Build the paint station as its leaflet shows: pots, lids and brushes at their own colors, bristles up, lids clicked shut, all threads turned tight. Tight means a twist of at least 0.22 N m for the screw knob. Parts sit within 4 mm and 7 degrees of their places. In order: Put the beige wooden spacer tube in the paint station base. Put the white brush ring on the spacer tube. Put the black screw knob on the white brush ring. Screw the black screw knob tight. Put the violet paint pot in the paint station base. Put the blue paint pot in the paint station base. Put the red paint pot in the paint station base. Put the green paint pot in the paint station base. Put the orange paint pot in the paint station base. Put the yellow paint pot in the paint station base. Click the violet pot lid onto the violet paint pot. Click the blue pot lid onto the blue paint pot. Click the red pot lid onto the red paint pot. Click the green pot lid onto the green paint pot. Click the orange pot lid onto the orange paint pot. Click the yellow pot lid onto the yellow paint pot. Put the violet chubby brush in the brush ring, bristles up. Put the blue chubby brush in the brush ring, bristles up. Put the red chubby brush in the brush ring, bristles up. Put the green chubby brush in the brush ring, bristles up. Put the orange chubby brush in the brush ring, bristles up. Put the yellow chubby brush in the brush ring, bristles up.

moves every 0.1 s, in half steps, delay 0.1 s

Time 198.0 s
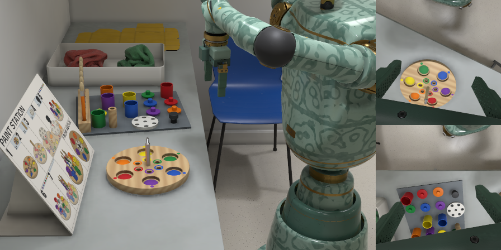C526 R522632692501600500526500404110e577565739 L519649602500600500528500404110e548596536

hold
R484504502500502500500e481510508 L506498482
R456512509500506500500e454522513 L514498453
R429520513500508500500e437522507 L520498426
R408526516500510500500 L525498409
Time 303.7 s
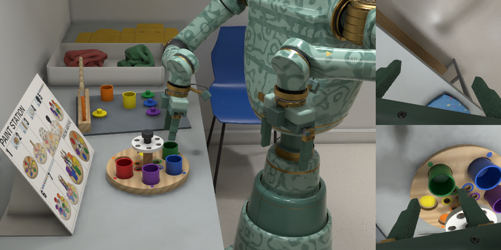C526 R487686606483598495524500403062e490647679 L553647502500600499554500416110e625592501

R450480595
R448492599503502495500e501478596
R448500599503502495500
R447502598502502496503
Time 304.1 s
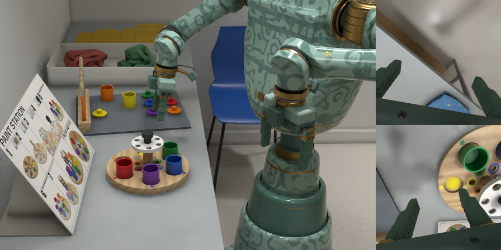C526 R478681624485599496523500403062e487641697 L553647502500600499554500416110e625592501

R447502598502502496500
R448500599502502496500
R448500599502502496500e521460578
R449502596502502496500e522460570
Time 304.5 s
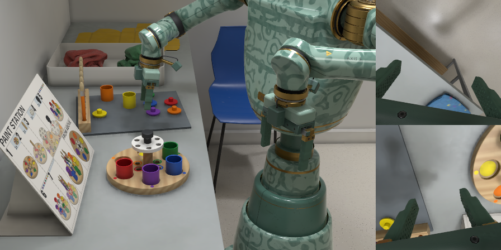C526 R467681644488599497522500402065e490633716 L553647502500600500554500416110e625592501

R449502596502502496500e521456562
R449502596502502496500
R449502596502500496500
R447500598502500496500
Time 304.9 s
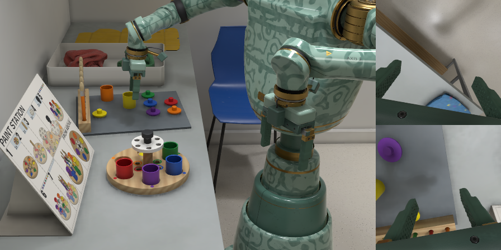C526 R456681665492600498521500402065e494624729 L553647502500600499554500416110e625592501

R449500596500502497500
R449500596500502497500
R449502596502502496500
R449502596502502496500
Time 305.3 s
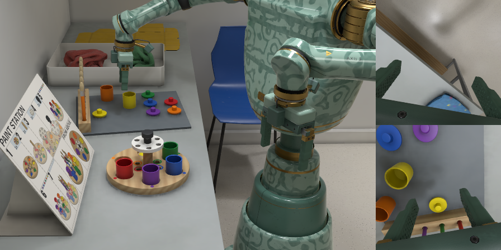C526 R445682685495600499520500402065e497614737 L553647502500600499554500416110e625592501

R449504596502502496500
R449504596502502496500
R450516595
R454528587500502497500
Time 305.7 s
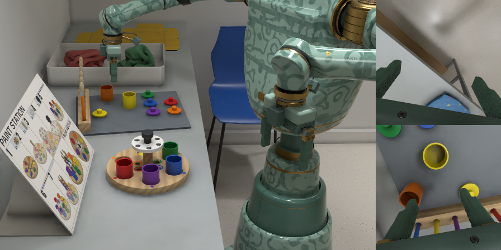C526 R434683705498600499519500402065e497611738 L553647502500600499554500416110e625592501

R470544559
R484552528
R495538509
hold
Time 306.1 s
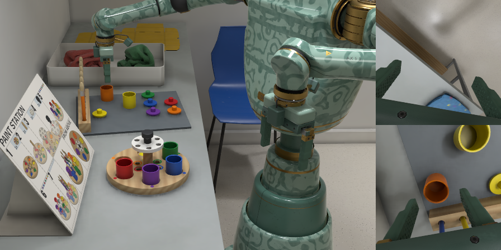C526 R427691719500600499518499402065e496618734 L553647502500600499554500416110e625592501

hold
hold
hold
hold
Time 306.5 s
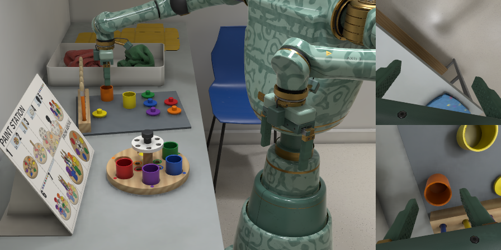C526 R427692719499600500518500402065e496620733 L553647502500600499554500416110e625592501

R500500497
hold
hold
hold
R498518501
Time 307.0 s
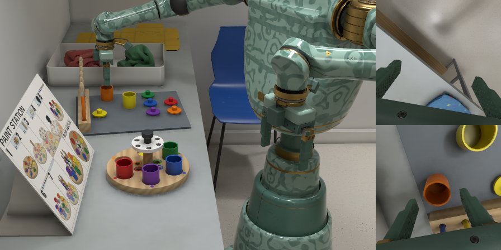C526 R427693719499600500518500402065e496620733 L553647502500600499554500416110e625592501

R495540504
R497552502
R498546501
R500528500
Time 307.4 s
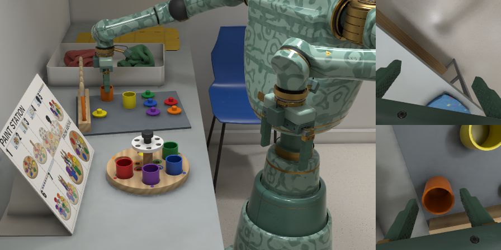C526 R426701719500600500518500402065e495624730 L553647502500600499554500416110e625592501

hold
R500500500
R500500500500500500477
hold
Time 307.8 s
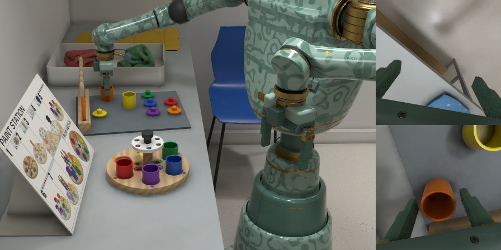C526 R426703719499600500518500402065e495626728 L553647502500600499554500416110e625592501

hold
hold
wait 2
R502472499
R502442496
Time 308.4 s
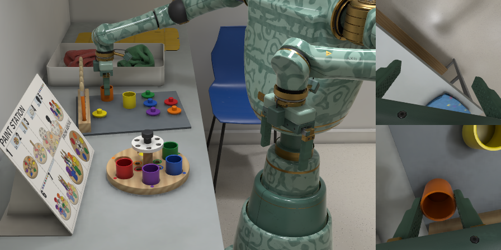C526 R426703719500600500518500402047e494626728 L553647502500600499554500416110e625592501

R506422475
R513418449
R519426427
R522440411e493486501
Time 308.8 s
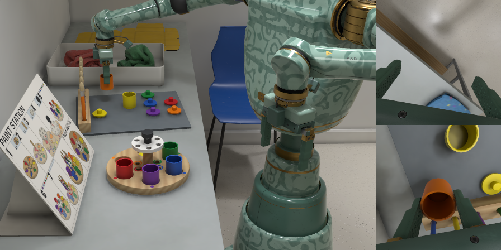C526 R427687712499600500518500402047e495619733 L553647502500600499554500416110e625592501

R524452405e489504489
R525458402500502500500
R524464397
R524470395
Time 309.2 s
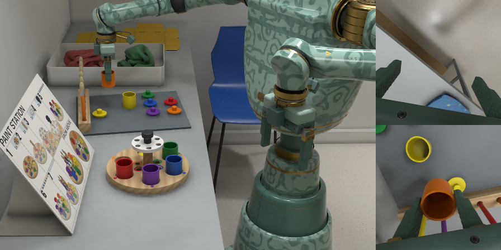C526 R432678692499600500517501401047e493617732 L553647502500600499554500416110e625592501

R524476395
R525480396499502498500
R527486395
R526490393
